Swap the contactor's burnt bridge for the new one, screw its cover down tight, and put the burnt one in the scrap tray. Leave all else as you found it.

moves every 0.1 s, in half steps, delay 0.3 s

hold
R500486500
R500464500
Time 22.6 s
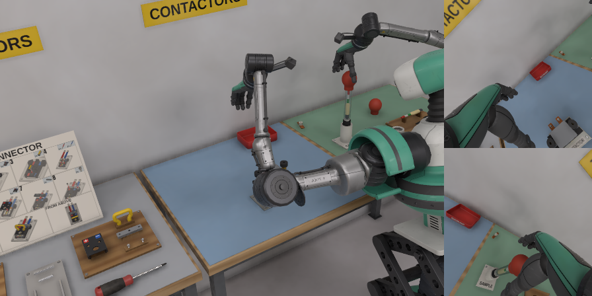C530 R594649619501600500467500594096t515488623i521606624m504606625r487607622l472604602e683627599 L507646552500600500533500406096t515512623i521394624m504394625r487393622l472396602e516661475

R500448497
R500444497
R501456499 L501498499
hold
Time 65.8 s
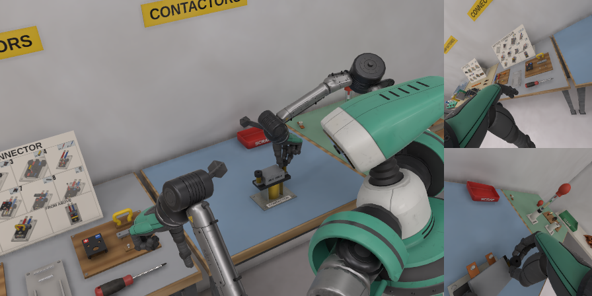C530 R531691550500600501547499588018t516529624i523563625m506562625r490543556l478542551e593624558 L456646410500600500581500442096t515512623i523394624m506394625r490460566l479461560e507662352

R501498501500388500500
R501498501500390500500t498513496
R503498500501396501500
R503494500500432503500
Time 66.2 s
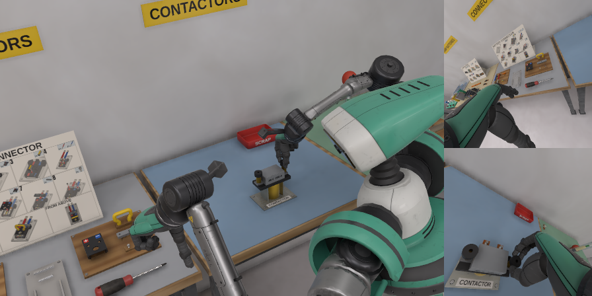C530 R531691550501600501473499596018t516530624i523563625m506562625r490543556l478542551e609629565 L456646409500600500581500442096t515512623i523394624m506394625r490460566l479461560e507661351

R500492500
R499492499499494501500
Rt500511497i499494499
Rt500508498i500495499m500495498
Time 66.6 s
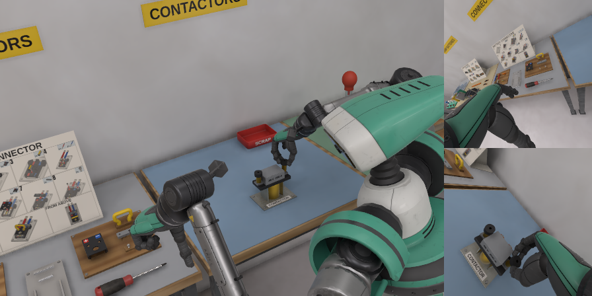C530 R531690550500600501424499566018t514530624i524563625m506563625r490543556l478542551e627642569 L456646410500600500581500442096t515512623i523394624m506394625r490460566l479461560e507661351

Rt501508498
hold
R500490500t501509498
R501474499
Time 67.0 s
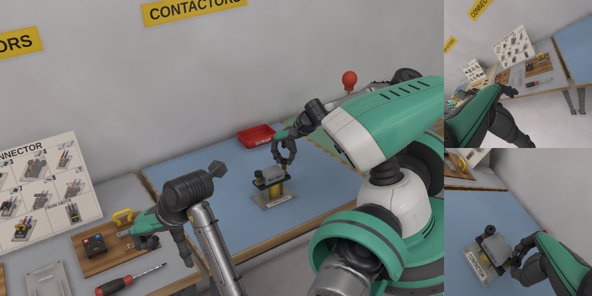C530 R531690550500600501424499565018t514530624i524562625m506563625r490543556l478542551e628643569 L456646410500600500581500442096t515512623i523394624m506394625r490460566l479461560e507661351

R517464512500514500500e504508501
R543462533500540500500
R569482556500562500500
R585510568500576500500t501511497i498495498
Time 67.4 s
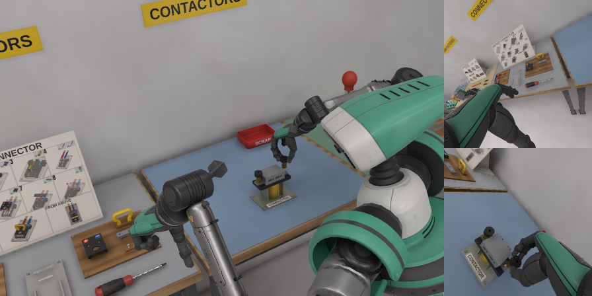C530 R531687550500600501424499565019t514529624i524562625m506563625r490543556l478542551e628642569 L456646410500600500581500442096t515512623i523394624m506394625r490460566l479461560e507661351

R580552565500580500500t502512497i498494498m500494498
R560588550500582497500t502514496
R535610530500580497500
R513612513500574497500e438488513
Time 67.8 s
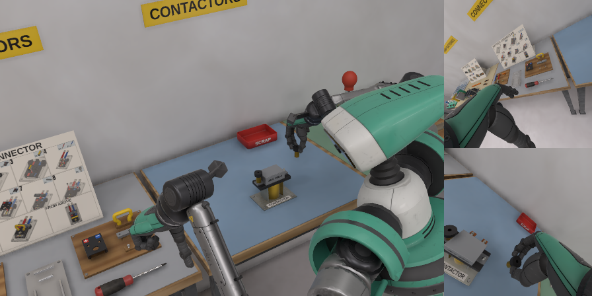C530 R545685561500600501458499591018t514529624i524562625m506563625r490543556l478542551e634647569 L456646410500600500581500442096t515512623i523394624m506394625r490460566l479461560e507661351

R503594503501554499500t501507498i500497499m500497499e435480508
R500562500501528499500t500499500i500499500m500499500e460490505
R501532499i500501500m500501500
Rt500499500i500502500m500502500
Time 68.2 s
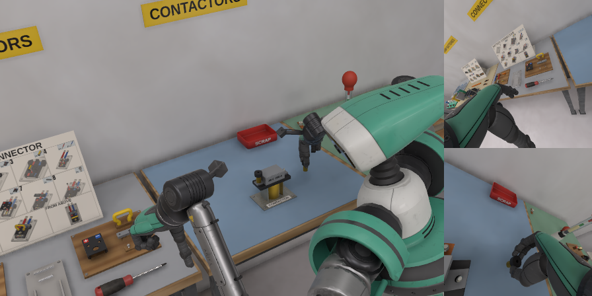C530 R551703566501600500504500600018t515530624i523562625m506563625r490543556l478542551e629650571 L456646410500600500581500442096t515512623i523394624m506394625r490460566l479461560e507661351

Rt500498500i500502500m500503500
Rt500497500i500503500m500503500
Rt500495500i500505500m500505500r500498504l501498502
Rt500497500i500505500r500499504l500499503
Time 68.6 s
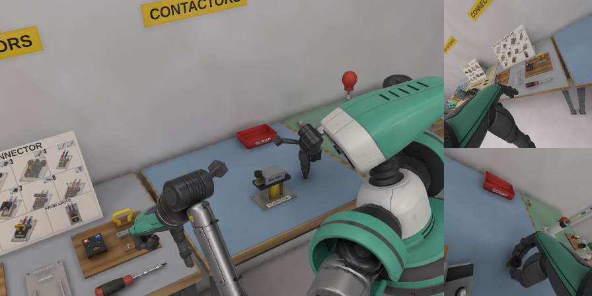C530 R551712566502600501516499599022t514528624i524564625m506565626r490543556l478542551e624649572 L456646410500600500581500442096t515512623i523394624m506394625r490460566l479461560e507662352

Rr500498507l500498506
R499498501t501500500l500499504
Rr499500503
Rr500500502l500500502
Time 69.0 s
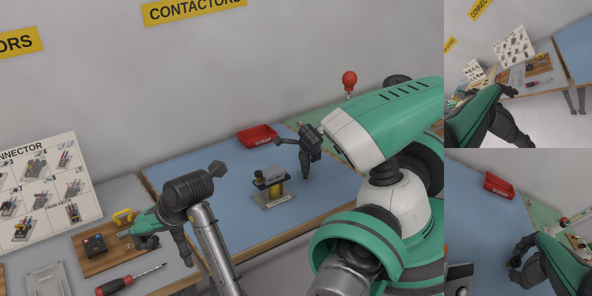C530 R551712566502600501516499599032t514523624i524570625m506570626r490542559l478541553e624649572 L456646410500600500581500442096t515512623i523394624m506394625r490460566l479461560e507662352

Rr500500502
hold
Rr500500501l501500501
R500496500
R500476500500508500500
R500454500500520500500l500500501
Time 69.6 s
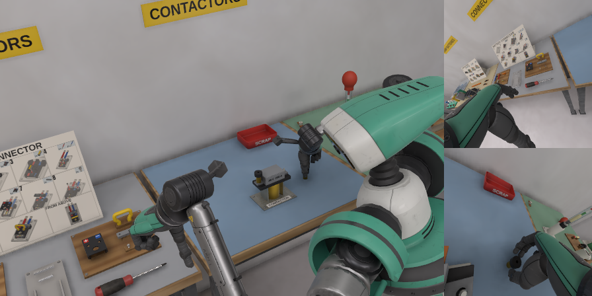C530 R551712566502600501516499599032t515523624i524570625m506571626r490541565l478539558e624649572 L456646410500600500581500442096t515512623i523394624m506394625r490460566l479461560e507662352

R500440497500554500500
R494440494499586501500e432446488
R486442489499604501500e417424475
R478444486499608501500e420424466
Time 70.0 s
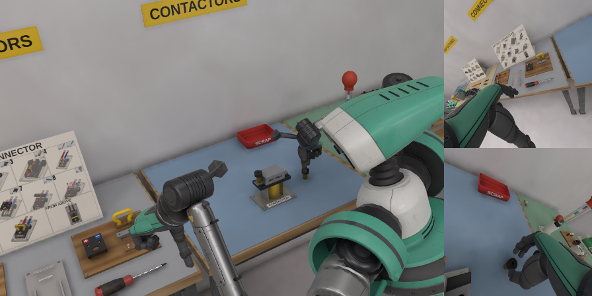C530 R551706566502600501525499597032t515523624i524570625m506571626r490541566l479539559e623647572 L456646410500600500581500442096t515512623i523394624m506394625r490460566l479461560e507662352

R471452478500608500500e420438464
R462462473499608501500e424456465
R455470468499608501500e432472471
R452480468499608501500e442492481
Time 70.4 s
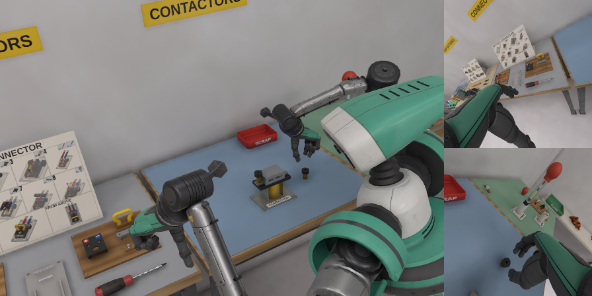C530 R548695564500600500582500557032t515523624i524570625m506571626r490541566l478539560e609635567 L456646410500600500581500442096t515512623i523394624m506394625r490460566l479461560e507661351

R451486467499608501500e455502488
R451488467499608501500e469504491
R451488467499608501500e486510500
R451488467499610501500
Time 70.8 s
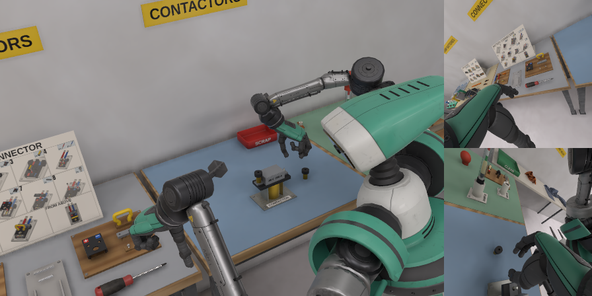C530 R539689558500600500599500486032t515523624i524570625m506571626r490541566l478539560e595628562 L456646410500600500581500442096t515512623i523394624m506394625r490460566l479461560e507661351

R451486467497610503500e517512514
R451486467499608504500e531516520
R452488468500608503500e542522526
R451488467499610501500e549516522
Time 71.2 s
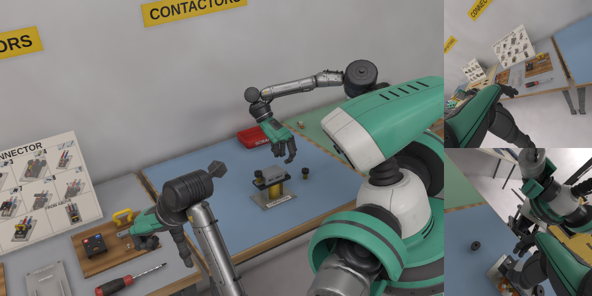C530 R529687551500600501563500422032t515523624i524570625m506571626r490541566l478539560e591630561 L456646410500600500581500442096t515512623i523394624m506394625r490460566l479461560e507662352

R449486468497610503500e554508518
R451490467499608504500e554502512
R454494470500602503500e548502509
R462502473500588503500e537508509
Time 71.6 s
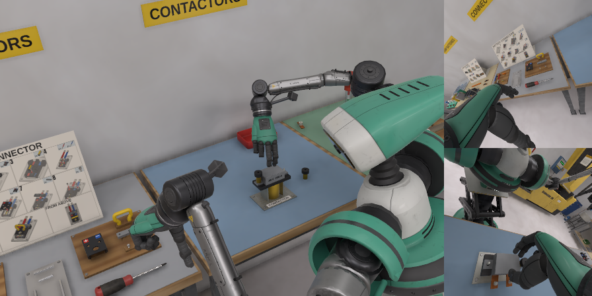C530 R519684544501600501493501400032t515523624i524570625m506571626r490541566l478539560e597632564 L456646410500600500581500442096t515512623i523394624m506394625r490460566l479461560e507662351

R475502483499556504500e524508507
hold
hold
hold
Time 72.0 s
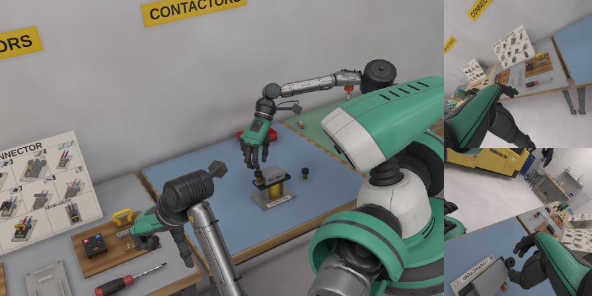C530 R510683539501600501434501425032t515523624i524570625m506571626r490541566l478539560e605633566 L456646410500600500581500442096t515512623i523394624m506394625r490460566l479461560e507662352

hold
R500520500500518500500
R500538500500536500500t500502501i500497500m500496500
R501542499500540500500t500504501i500495500m500494500e521500502
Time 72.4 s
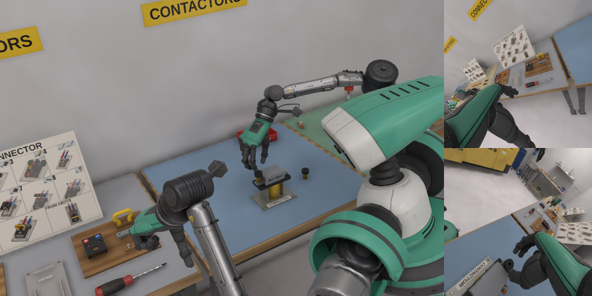C530 R509684538500600500431500428032t515523624i524570625m506571626r490541566l478539560e607633567 L456646410500600500581500442096t515512623i523394624m506394625r490460566l479461560e507661351

R501532499501530501500t500505500i500495500m500494500e515506504
R500520500501518501500t500506500i500494500m500494500
Rt500503499i500499500m500498499
R500500500t500509498i499497499m500496498r500500499l500500499
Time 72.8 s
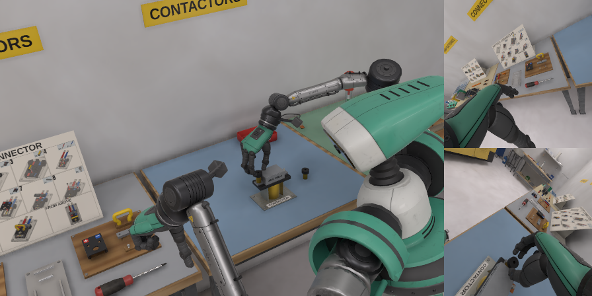C530 R509689538500600500419500442027t515525625i524568626m506567626r490541566l478539560e609633567 L456646410500600500581500442096t515512623i523394624m506394625r490460566l479461560e507662351

Rt501516495i499494498m500494497r500500497l501500497
Rt502519494i499492497m500492496
R500500500500476500500r500500497l501500497
R500498500501434499500i499492498m500491497r500500497
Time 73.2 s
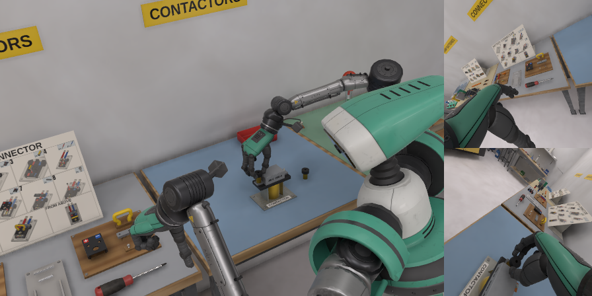C530 R509692538500600501414500449020t515529625i524564625m506564625r490541565l478539559e610633567 L456646410500600500581500442096t515512623i523394624m506394625r490460566l479461560e507661351

R500498500500398497500t502518495l500500498
R499500499499382499500t500517495r500500497l500500498
R500500497499380499500l500501498
R500500497500378500500t500518494r500501497l500501498
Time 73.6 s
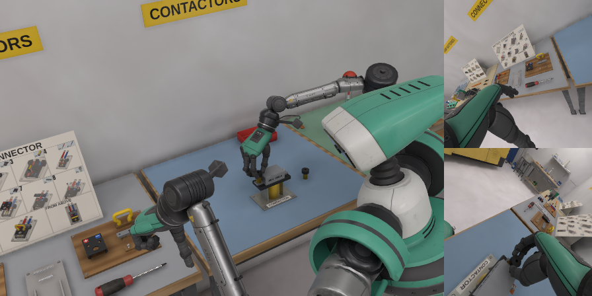C530 R509692538500600501425501434018t516530624i524563625m506563625r490540561l479539556e608636568 L456646410500600500581500442096t515512623i523394624m506394625r490460566l479461560e507661351

R500500497501378499500e394508458
R501500496501378499500l500501498
R503500497503378500500r499501499
R503502497503378500500e419492442
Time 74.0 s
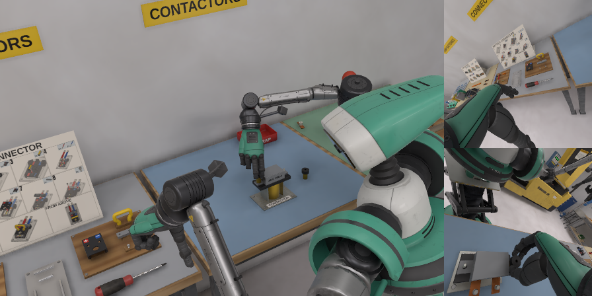C530 R509692538500600500497500400018t516530624i524563625m506563625r490541558l479540553e588644566 L456646410500600500581500442096t515512623i523394624m506394625r490460566l479461560e507661351

R501502496504378499500e437452427 Le500500500
R500500497504378499500t499519494r500501499e454422416
R501500499506378500500e474424428
R501500499506378500500
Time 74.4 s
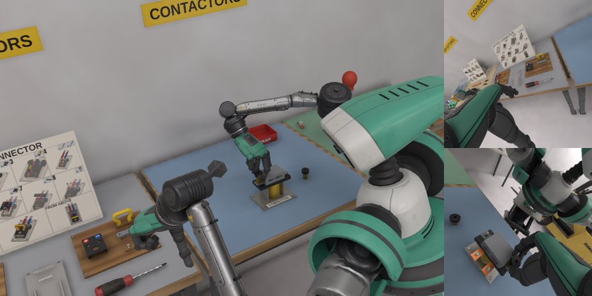C530 R509692538499600499579500439018t517529624i524562625m506562625r490542557l478541551e570644556 L456646410500600500581500442096t515512623i523394624m506394625r490460566l479461560e507662352

R500500500504378499500e507464479
R500500500503378500500
R500500500503378500500
R500500500504378501500e549466519
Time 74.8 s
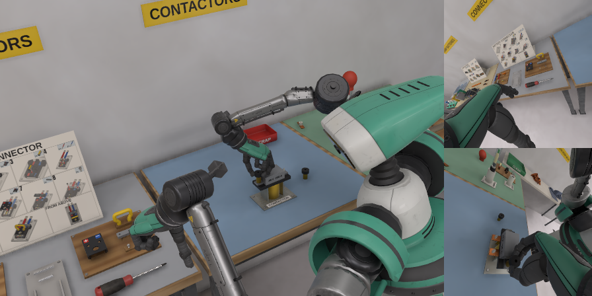C530 R509691538500600500598500517017t517530624i524563625m506561625r490543556l478541551e565631544 L456646410500600500581500442096t515512623i523394624m506394625r490460566l479461560e507662351

R500500500504378501500
R500500500501378501500t497517494i498491497e572474536
R499500501501376501500
R499498501501376501500
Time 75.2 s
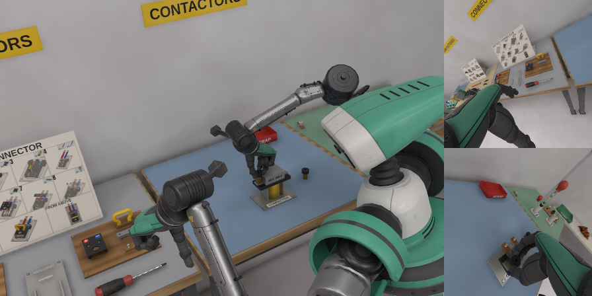C530 R509692538500600500554500584017t517531624i525564625m506562625r490543556l478541551e570626545 L456646410500600500581500442096t515512623i523394624m506394625r490460566l479461560e507662351

R500498500501378501500e600512559
R500498500501378501500t501517495
R500498500501378501500
R500498500500378500500e595556552
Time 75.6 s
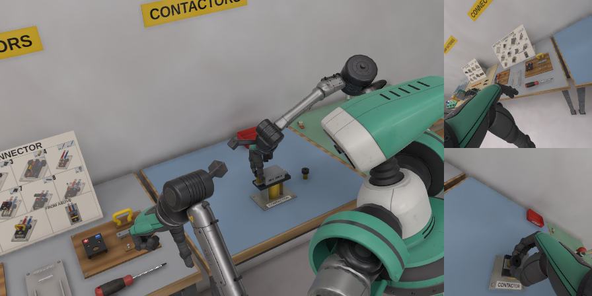C530 R509692538501600500473500596018t514530624i524563625m506563625r490543556l478541551e586623554 L456646410500600500581500442096t515512623i523394624m506394625r490460566l479461560e507662352

R500498500501392501500t501510497i499496499m500495498
R500498500501420501500t500501500i500499500m500499500
R500498500501452501500t500499500i500501500m500501500
R500498500500478500500t499499500i500502500m500502500
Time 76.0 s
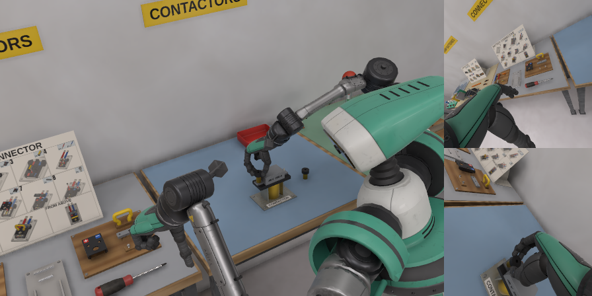C530 R509692538500600500410500544018t514530624i524562625m506563625r490543556l478541551e605631565 L456646410500600500581500442096t515512623i523394624m506394625r490460566l479461560e507662352

Rt499499500i500502500m500503500
Rt499498500i500503500m500503500
Rt500495500i500505500m500505500r500498502l500499502
Rt501496500r500498506l500499503
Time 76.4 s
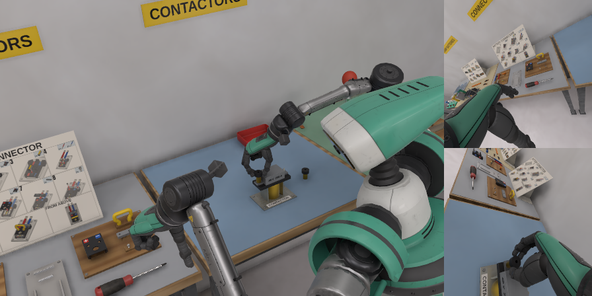C530 R509691538499600500401499516022t514527625i524564625m506565625r490543556l478541551e612637569 L456646410500600500581500442096t515512623i523394624m506394625r490460566l479461560e507662352

Rt501498500r500500505
Ri500501500r500500503l501499505
R501502499r500500502
Rr500500502l501499504
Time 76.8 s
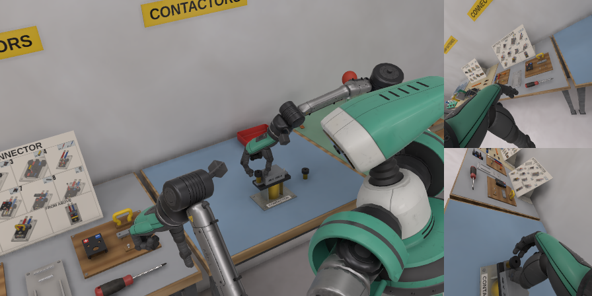C530 R509691538499600500401499516031t514523625i524569625m506570625r490541560l478540554e612637569 L456646410500600500581500442096t515512623i523394624m506394625r490460566l479461560e507662352

Rr500500502l500500502
Rr500500502
Rr500500502l500500501
R500498500500504500500
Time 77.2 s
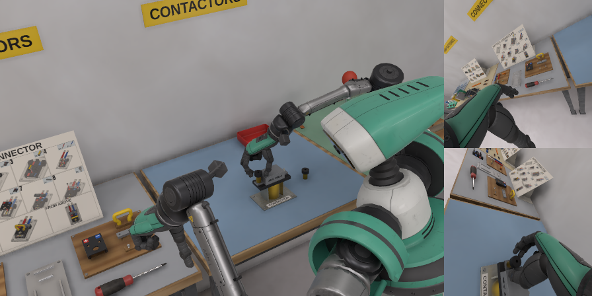C530 R509692538500600500401499516032t514523625i524570625m506570626r490541564l479539559e612637569 L456646410500600500581500442096t515512623i523394624m506394625r490460566l479461560e507662352

R500498500500538500500r500499501
R501498499500578500500e459454475
R500496497500604500500
R500496497500614500500e416438451
R499498499499616501500
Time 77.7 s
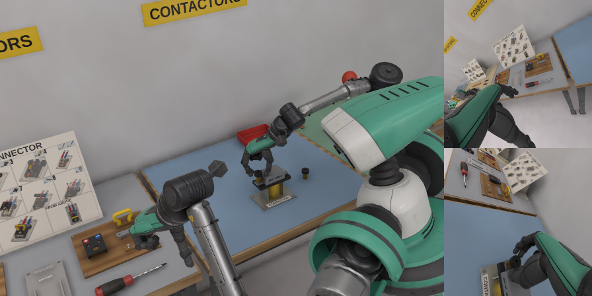C530 R509692538500600500405500531032t514523625i524570625m506570626r490540566l479539560e611636568 L456646410500600500581500442096t515512623i523394624m506394625r490460566l479461560e507662352

R499498499500616500500
R500500500500616500500e403474438
R499500499500616500500
R500500500500618500500
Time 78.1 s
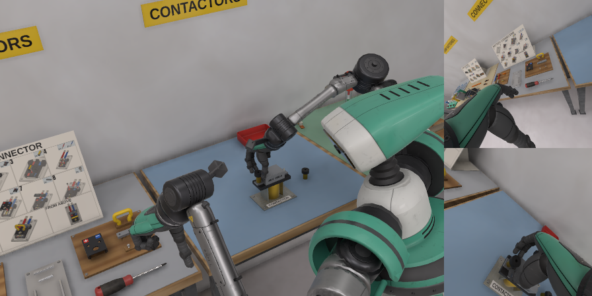C530 R509691538499600500454500589032t514523625i524570625m506570626r490540566l479539560e596625560 L456646409500600500581500442096t515512623i523394624m506394625r490460566l479461560e507661351

R501500499499616499500
R501500499499616499500e434520461
R500500500499616499500
R500500500500614500500
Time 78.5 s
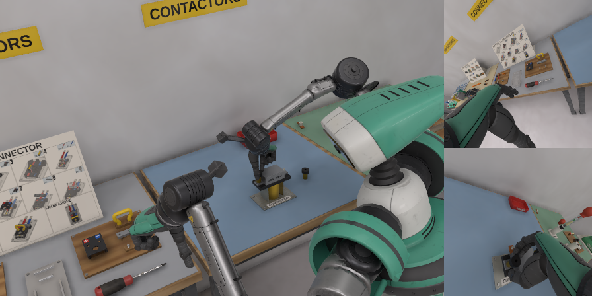C530 R509691538499600500532500595032t514523625i524570625m506570626r490540566l479539560e578622549 L456646409500600500581500442096t515512623i523394624m506394625r490460566l479461560e507661351

R501500501500614500500
R501500501499614501500e479524498
R501500501499616501500
R500498500499614501500
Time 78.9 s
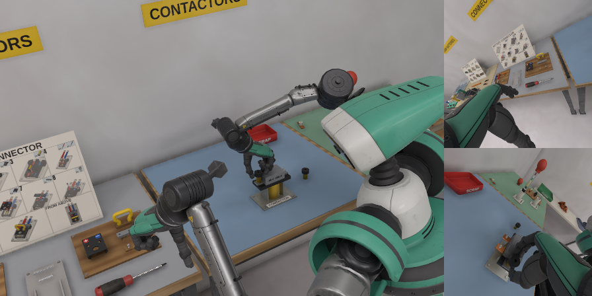C530 R509691538500600501590500543032t514523625i524570625m506570626r490540566l479539560e567628543 L456646409500600500581500442096t515512623i523394624m506394625r490460566l479461560e507662352

R503500500499614501500
R501500501499614501500e539498537
R501500501499616501500
R500496500499616501500e571494553
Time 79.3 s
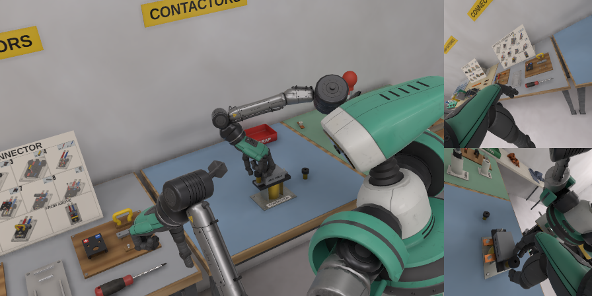C530 R509691538500600501597500475032t514523625i524570625m506570626r490540566l479539560e565632544 L456646410500600500581500442096t515512623i523394624m506394625r490460566l479461560e507662352

R503498500499616501500e588504565
R501498501497616503500
R501498501499616504500e610502555
R503498500500616503500e610512550
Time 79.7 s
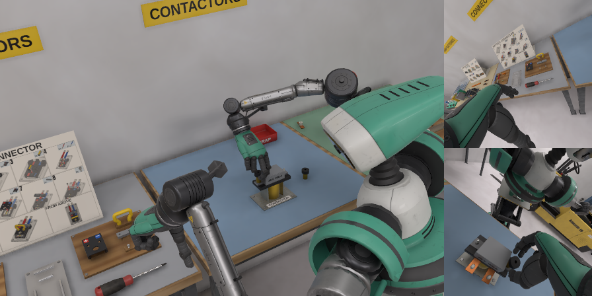C530 R509691538501600501541501409032t514523625i524570625m506570626r490540566l479539560e574632553 L456646409500600500581500442096t515512623i523394624m506394625r490460566l479461560e507662352

R503498500500616503500t501502500i500499500m500498500e608514540
R501500499500616503500t501506500i500496500m500495500e600504523
R500500497500612506500i500496500m500495500
R501500496500578506500t500505500i500495500m500494500
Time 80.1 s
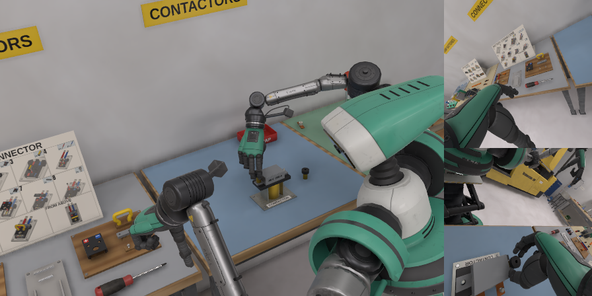C530 R509691538501600501463501407032t514523625i524570625m506570626r490540566l479539560e594633564 L456646410500600500581500442096t515512623i523394624m506394625r490460566l479461560e507661352

Rt500505500i500495500m500495500
R500498497501508501500t500501499i500498500m500498499
R500500500t501506498i499499499m500497498l500500499
Rt501512497i499498499m500495497r500500497l500500497
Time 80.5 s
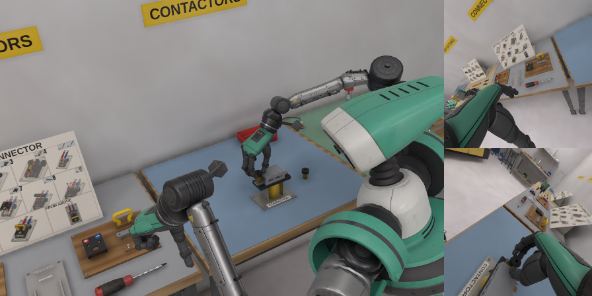C530 R509691538500600500415500448022t515528625i524565625m506565626r490540566l479539560e610630565 L456646410500600500581500442096t515512623i523394624m506394625r490460566l479461560e507662352

R500498500500482500500t501511497l501500497
R499498499501442499500i499497499m500494498r500500497e466552525
R500500500501404499500r500500497l501501498
R500500500500386500500t500511497i500496499l501501498
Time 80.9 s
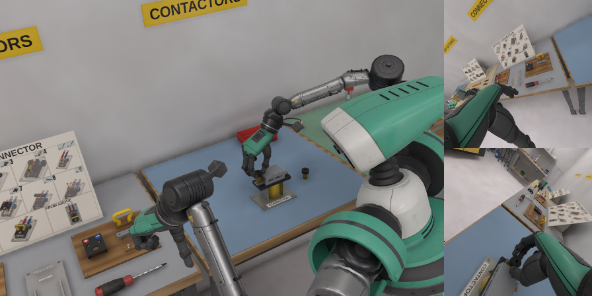C530 R509692538500600501414500448020t515530624i524564625m507564625r490540564l478539558e610629565 L456646410500600500581500442096t515512623i523394624m506394625r490460566l479461560e507662352

R500498497499382499500t500512497i500495499m499493498r500500497l500500498
R500498497499382499500t500513496m499492497r500500497l500500498
R500500497501382499500t500514496i499495499l500500498e396508462
R500500497501382499500m500494497r500501498l500501498
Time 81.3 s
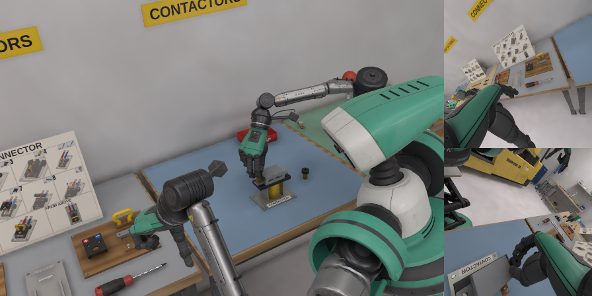C530 R509692538499600501462501407019t516530624i524564625m507564625r490540561l479540555e600639568 L456646410500600500581500442096t515512623i523394624m506394625r490460566l479461560e507662351

R501500496501382499500l500501498
R501500496501382499500
R501500496504382499500t499514496r499501499l500501499e431480441
R501500496504382499500e449440424
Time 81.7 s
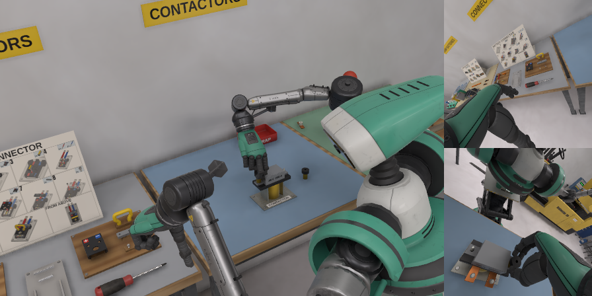C530 R509691538499600500541501409019t516529624i524563625m506563625r490540558l479540552e580642562 L456646410500600500581500442096t515512623i523394624m506394625r490460566l479461560e507662352

R501500496504382499500e466424422
R501500496504382499500t498514496m500495499r500501499e481440440
R501500499504382499500
R501500499501384499500
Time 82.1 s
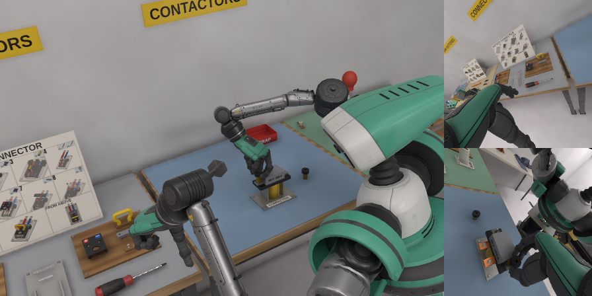C530 R509691538499600500594501466019t516529624i524563625m506563625r490541557l478542551e567638551 L456646410500600500581500442096t515512623i523394624m506394625r490460566l479461560e507661352

R501500499503384500500e525464498
R501500499503382500500
R501498499503382500500
R501500499503382500500
